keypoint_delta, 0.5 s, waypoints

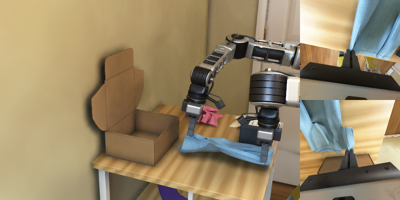R 143 540 1166, -13 99 4, -28 0 -96, 2. L 384 600 1083, 0 100 0, 41 0 91, 3. Base. Camera 652, 0 34 94, 100 0 0

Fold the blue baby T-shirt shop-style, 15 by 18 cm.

R515502532501501505497501497 L505503511497500495501500503
